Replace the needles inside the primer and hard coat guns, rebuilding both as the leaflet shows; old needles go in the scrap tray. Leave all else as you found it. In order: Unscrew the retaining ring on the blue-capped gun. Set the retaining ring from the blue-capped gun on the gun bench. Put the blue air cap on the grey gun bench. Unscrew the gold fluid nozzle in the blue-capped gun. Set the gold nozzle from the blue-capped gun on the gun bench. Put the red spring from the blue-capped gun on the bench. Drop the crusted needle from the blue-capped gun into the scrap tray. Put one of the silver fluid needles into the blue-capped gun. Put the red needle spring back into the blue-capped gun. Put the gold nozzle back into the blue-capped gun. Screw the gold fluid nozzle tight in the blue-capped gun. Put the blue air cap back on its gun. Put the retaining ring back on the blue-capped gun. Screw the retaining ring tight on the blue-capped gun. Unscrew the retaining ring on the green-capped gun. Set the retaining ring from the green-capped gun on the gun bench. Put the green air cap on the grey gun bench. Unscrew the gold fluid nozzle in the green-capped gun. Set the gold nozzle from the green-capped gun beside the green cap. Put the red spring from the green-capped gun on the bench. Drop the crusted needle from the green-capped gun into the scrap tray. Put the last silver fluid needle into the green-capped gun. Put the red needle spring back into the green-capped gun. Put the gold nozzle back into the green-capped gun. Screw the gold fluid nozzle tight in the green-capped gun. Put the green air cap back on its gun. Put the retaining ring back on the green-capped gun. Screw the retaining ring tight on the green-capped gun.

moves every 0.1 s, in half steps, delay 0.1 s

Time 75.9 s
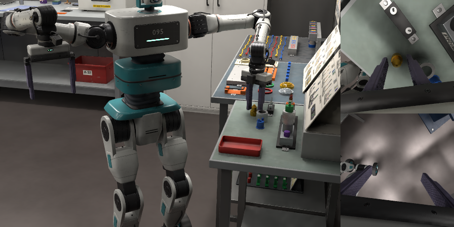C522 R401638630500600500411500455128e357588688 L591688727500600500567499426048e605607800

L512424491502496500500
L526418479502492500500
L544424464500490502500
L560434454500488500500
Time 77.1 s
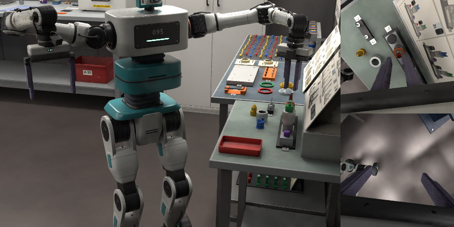C522 R401638630500600500411500455128e357588688 L623659702499600501580501440028e607595775

hold
hold
hold
hold
L502512500
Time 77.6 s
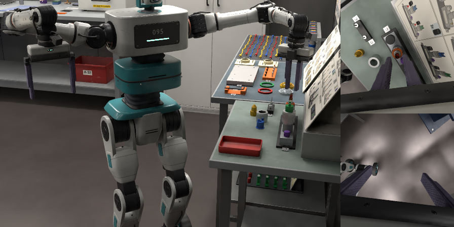C522 R401638630500600500411500455128e357588688 L623659702500600500580500440028e607595776

L502524500
L500530500
L500530500
L500524500
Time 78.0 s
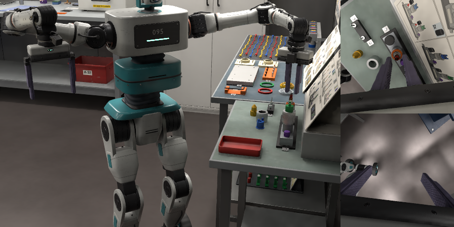C522 R401638630500600500411500455128e357588688 L623664702500600500580500440028e608597776

L500516500
L500508500
hold
hold
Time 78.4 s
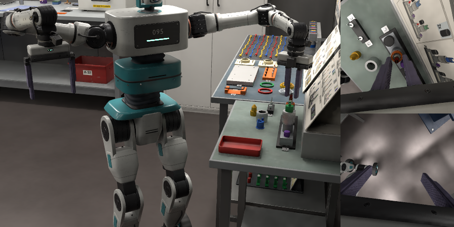C522 R401638630500600500411500455128e357588688 L623667702500600500580500440028e608597776

L500500500500500500472
hold
hold
hold
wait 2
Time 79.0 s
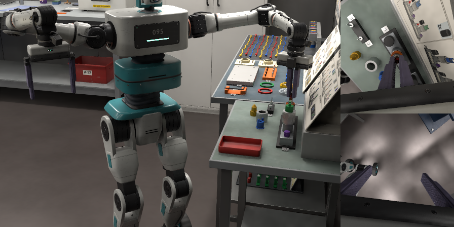C522 R401638630500600500411500455128e357588688 L623667702500600500580500440010e608597776

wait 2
L500472500
L498446499
L485432489500502500500
L470436479500506500500
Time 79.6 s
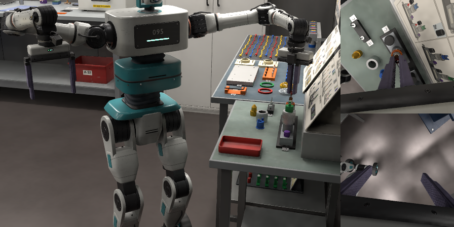C522 R401638630500600500411500455128e357588688 L623659702500600500580500440010e607595775

L449466463500508500500e494476468
L432506451502508500500e493482463
L429534448500510500500
L432550451500510500500
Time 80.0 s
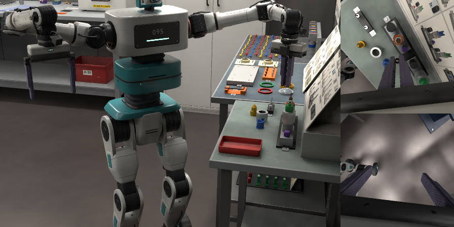C522 R401638630500600500411500455128e357588688 L611655693501600500576500435010e606592767

L437560454498508500500
L442564457498508500500
L446570460499508502500
L451576463499510502500e491516457
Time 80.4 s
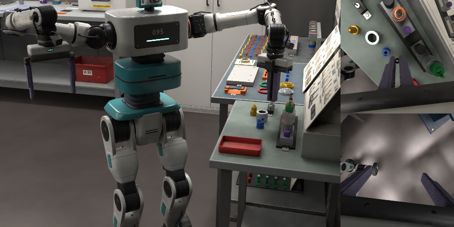C522 R401638630500600500411500455128e357588688 L597668684501600500572500430010e605595757

L457580468498510500500
L464582474498508499500
L475582482500508500500
L487572489500506500500
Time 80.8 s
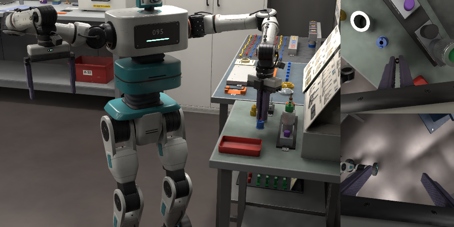C522 R401638630500600500411500455128e357588688 L588686677501600500567500426010e602601748

L495552495
L498530499498502500500
L500512500
hold
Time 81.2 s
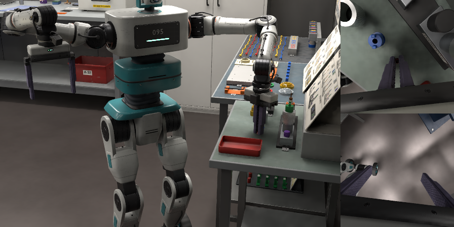C522 R401638630500600500411500455128e357588688 L587696676500600500565500424010e602605746

hold
L500502500500500500518
hold
hold
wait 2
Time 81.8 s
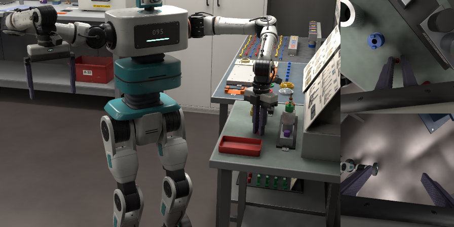C522 R401638630500600500411500455128e357588688 L587696676500600500565500424028e602605746

hold
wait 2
L500486500
L502470501500498500500
L515446511500494500500e505470519
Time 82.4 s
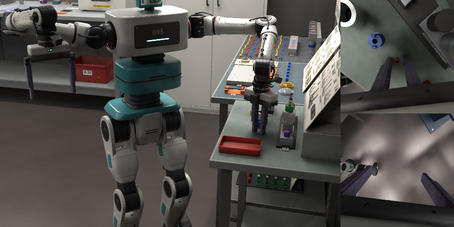C522 R401638630500600500411500455128e357588688 L587693676500600500565500424028e602604747

L528430522500492500500
L543424532500490500500
L554428540502490500500
L558434543502490500500
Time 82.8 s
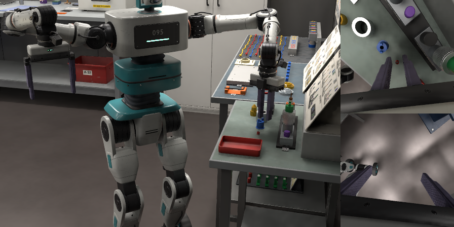C522 R401638630500600500411500455128e357588688 L596677683501600500570499429028e605597757

L561438544500490500500
L566440547500488500500
L568442549502488500500e504484548
L569448551502490500500
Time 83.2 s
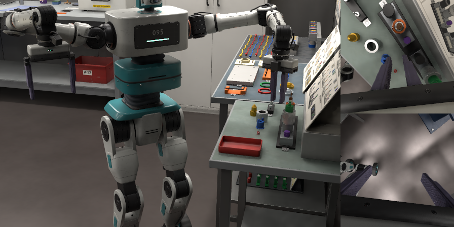C522 R401638630500600500411500455128e357588688 L610664693500600499576499435028e607595768

L566458549502490500500
L556478541502492500500
L540498529502494500500
L522504515
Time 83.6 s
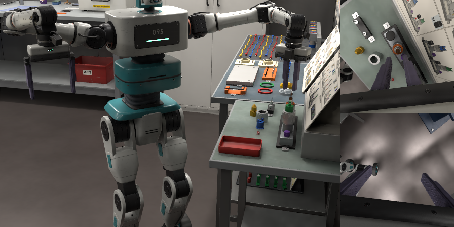C522 R401638630500600500411500455128e357588688 L622658702500600500580500440028e607595775

hold
hold
hold
L500514500
L500526500
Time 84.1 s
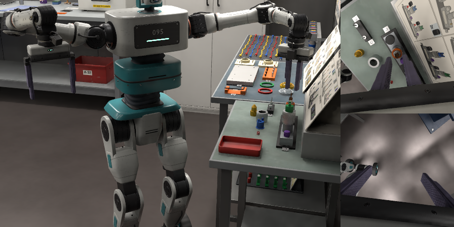C522 R401638630500600500411500455128e357588688 L623659702500600500580500440028e607595776

L500538500
L500542500
L500536500
L500522500
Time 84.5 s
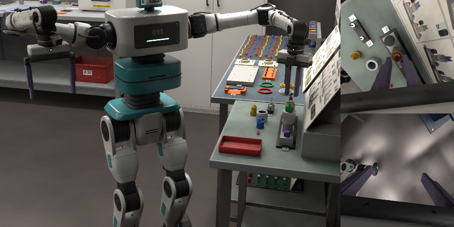C522 R401638630500600500411500455128e357588688 L623667703500600501580500440028e608598776

L500510500
L500502500
hold
L500500500498500500472
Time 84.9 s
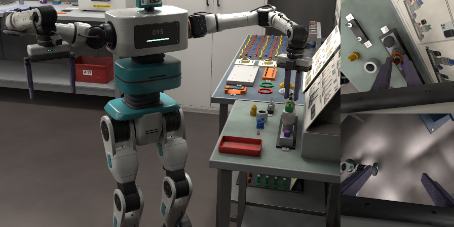C522 R401638630500600500411500455128e357588688 L623669703500600500580500440028e608599776

hold
hold
hold
hold
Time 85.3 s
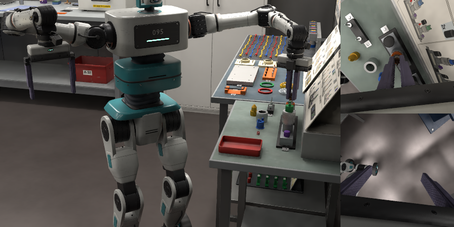C522 R401638630500600500411500455128e357588688 L623669703500600500580500440012e608599776

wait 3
L500486500e499488496
L500470500
L500456500
L495454497502500500500
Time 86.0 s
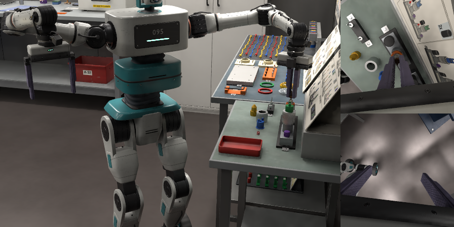C522 R401638630500600500411500455128e357588688 L623665703500600500580500440012e607596777

L480472478509510494500
L462492456514522488500
L451506444517526485500
L448514443515526486500
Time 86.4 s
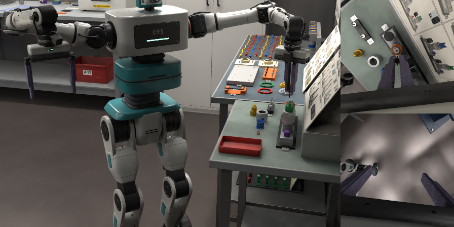C522 R401638630500600500411500455128e357588688 L618660696506600506573500432012e606593764

L450520442514528484500e476484415
L450522441513528484500e470486415
L452520440512526482500
L452522442512526482500
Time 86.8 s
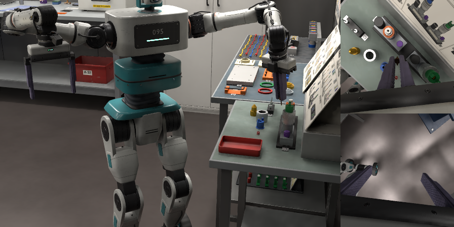C522 R401638630500600500411500455128e357588688 L606664683521597515558500419012e599590745

L452522442510528481500
L452524440510528481500
L451522438507528480500
L451522438507528480500e441506428
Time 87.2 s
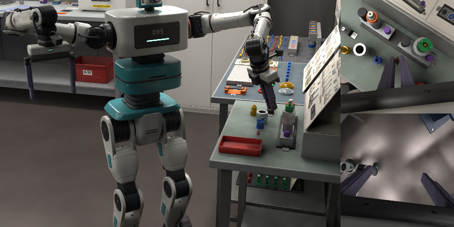C522 R401638630500600500411500455128e357588688 L596669670538591517540500408012e589592728

L451522438505528480500e437510431
L451522438505528480500e434516436
L453522436503528479500e432518443
L453524436503528479500
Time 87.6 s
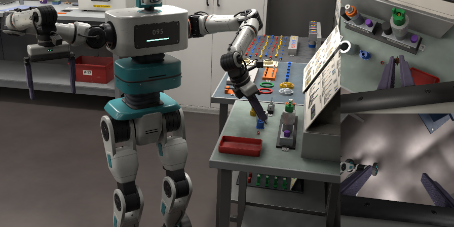C522 R401638630500600500411500455128e357588688 L585674657554583511520500402012e574595714

L451522436500528477500
L453522438500528477500
L459518444499524482500
L466514455498518486500
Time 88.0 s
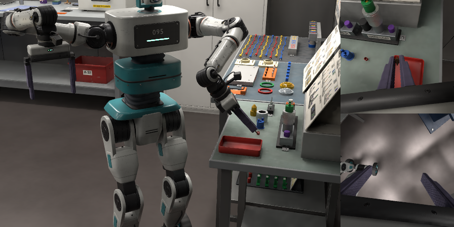C522 R401638630500600500411500455128e357588688 L575679643569573500500501400012e558602705

L481508476498510492500
L494504493
hold
hold
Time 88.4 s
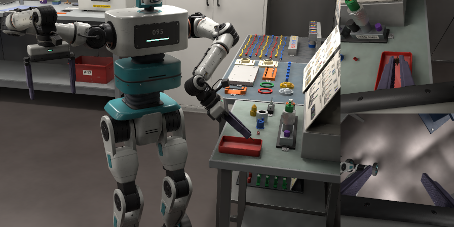C522 R401638630500600500411500455128e357588688 L571681639572569495494500400012e555604703

hold
L500498500
L502504500
L506518500500502500500
L506532500e498512499
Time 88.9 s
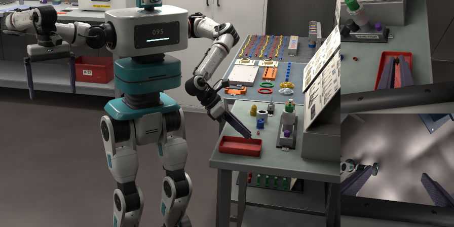C522 R401638630500600500411500455128e357588688 L572682639572569495493500400012e555605703

L504540499
L500536498
L500526500
L500514500
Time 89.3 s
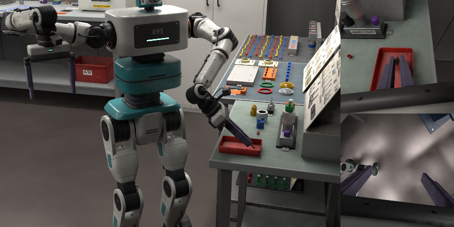C522 R401638630500600500411500455128e357588688 L572689639572569495493500400012e553609703

L500506500
hold
L498502500500500502500
hold
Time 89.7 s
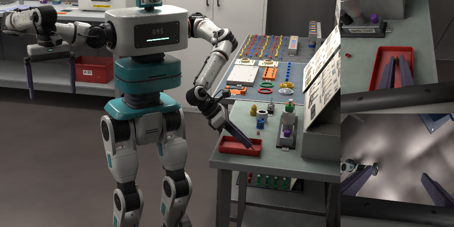C522 R401638630500600500411500455128e357588688 L572690639572569495493500400012e553610703

L500500500500500500516
hold
hold
hold
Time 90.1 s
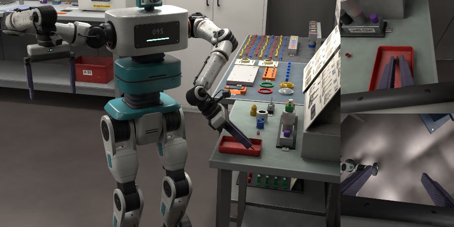C522 R401638630500600500411500455128e357588688 L572690639572569495493500400022e553610703

hold
hold
hold
hold
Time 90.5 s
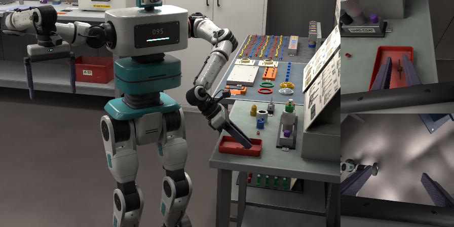C522 R401638630500600500411500455128e357588688 L572690639572569495493500400028e553610703

hold
hold
hold
hold
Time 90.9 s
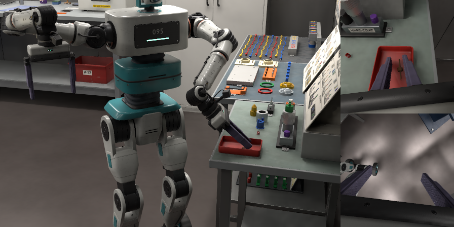C522 R401638630500600500411500455128e357588688 L572690639572569495493500400028e553610703

L500476500
L501454506500498502500
L513456536501488510500
L527472567500478516500
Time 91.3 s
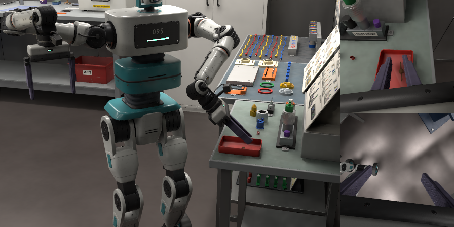C522 R401638630500600500411500455128e357588688 L573683642570572497496500400028e558604704

L536484586499474521500
L536490594500472523500
L535494596500472523500
L537496596497470521500
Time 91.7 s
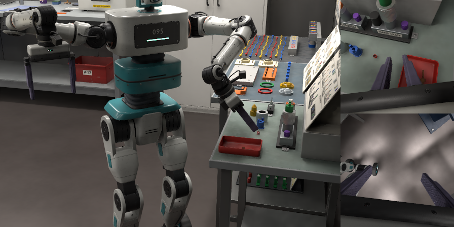C522 R401638630500600500411500455128e357588688 L581680661557582508516499401028e578598716

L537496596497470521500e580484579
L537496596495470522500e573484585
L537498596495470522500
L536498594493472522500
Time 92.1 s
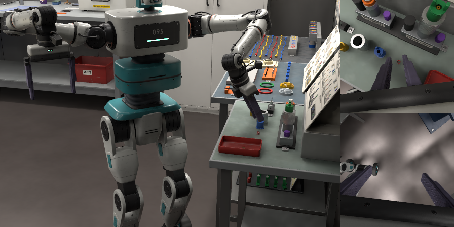C522 R401638630500600500411500455128e357588688 L589679682540590515537499407028e595595735

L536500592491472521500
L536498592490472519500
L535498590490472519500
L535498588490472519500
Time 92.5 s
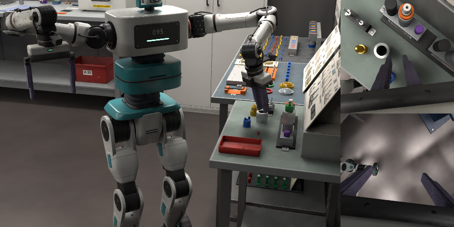C522 R401638630500600500411500455128e357588688 L597679702523596514555499417028e606597761

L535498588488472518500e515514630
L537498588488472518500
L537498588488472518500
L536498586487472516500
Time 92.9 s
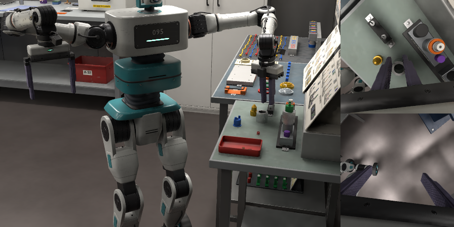C522 R401638630500600500411500455128e357588688 L605678721507600507572500430028e607603790

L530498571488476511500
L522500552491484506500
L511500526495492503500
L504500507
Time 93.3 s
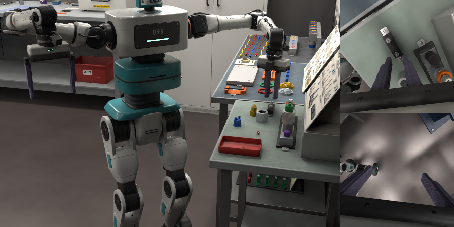C522 R401638630500600500411500455128e357588688 L609678732500600499580500440028e602609808

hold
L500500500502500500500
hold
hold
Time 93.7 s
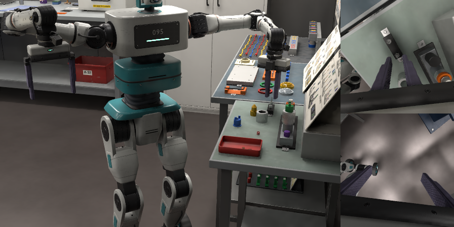C522 R401638630500600500411500455128e357588688 L610678732500600500580500440028e602609807

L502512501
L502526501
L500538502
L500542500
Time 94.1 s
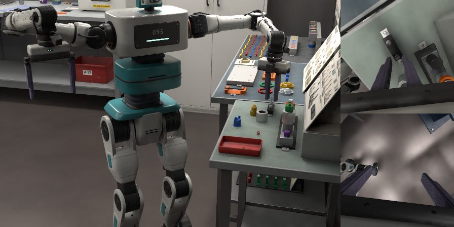C522 R401638630500600500411500455128e357588688 L610683733500600500580500440028e602609807

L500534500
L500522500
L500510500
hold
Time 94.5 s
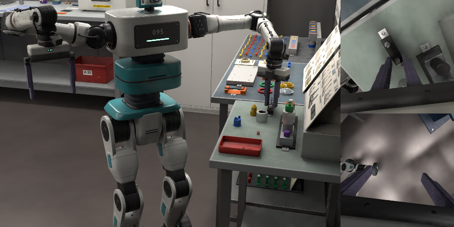C522 R401638630500600500411500455128e357588688 L610689733500600500580500440028e603609806

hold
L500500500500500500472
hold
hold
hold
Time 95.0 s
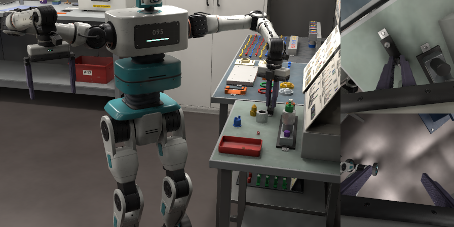C522 R401638630500600500411500455128e357588688 L610689733500600500580500440012e603609807

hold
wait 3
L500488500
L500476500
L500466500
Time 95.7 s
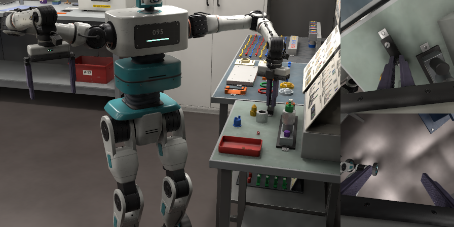C522 R401638630500600500411500455128e357588688 L610686733500600500580500440012e602609807

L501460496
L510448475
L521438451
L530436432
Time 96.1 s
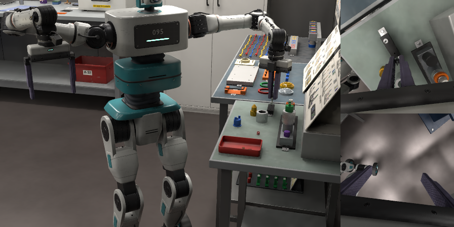C522 R401638630500600500411500455128e357588688 L612675727500600500580500440012e604607802

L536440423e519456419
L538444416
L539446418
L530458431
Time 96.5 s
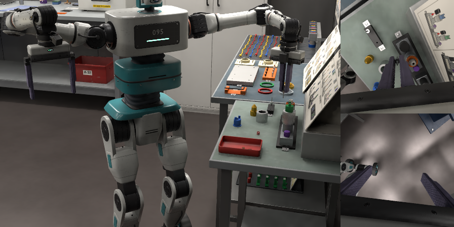C522 R401638630500600500411500455128e357588688 L620662710499600501580501440012e607598783

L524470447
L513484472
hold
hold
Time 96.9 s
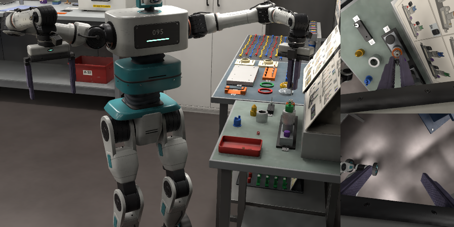C522 R401638630500600500411500455128e357588688 L623658702500600500580500440012e607595776

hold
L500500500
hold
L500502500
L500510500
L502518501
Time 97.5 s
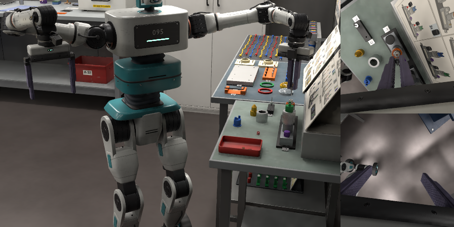C522 R401638630500600500411500455128e357588688 L623658702500600500580500440012e607595776

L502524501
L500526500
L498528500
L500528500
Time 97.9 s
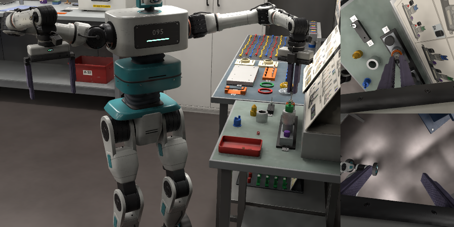C522 R401638630500600500411500455128e357588688 L623664703500600500580500440012e608597776

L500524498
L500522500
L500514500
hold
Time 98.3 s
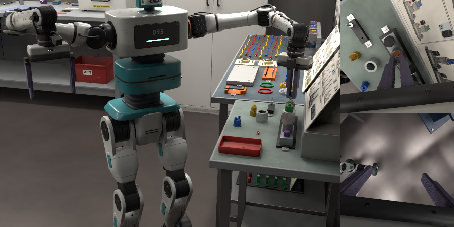C522 R401638630500600500411500455128e357588688 L623669703500600500580500440012e608599776

hold
L500500500500500500516
hold
hold
hold
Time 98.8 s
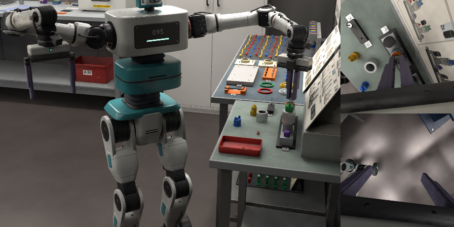C522 R401638630500600500411500455128e357588688 L623669703500600500580500440022e608599776

hold
hold
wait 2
L500488500
L500476500
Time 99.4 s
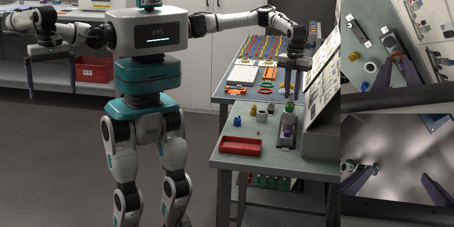C522 R401638630500600500411500455128e357588688 L623668703500600500580500440028e608599776

L500462500e498482499
L497456497
L480456485500504500500
L460464471500508500500
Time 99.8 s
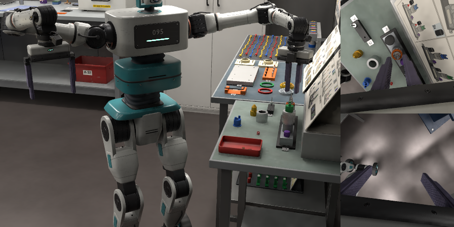C522 R401638630500600500411500455128e357588688 L622659701500600500579500439028e607595775

L444492459500510500500
L436522452500510500500
L434542451500510502500
L434548453500510502500e494500452
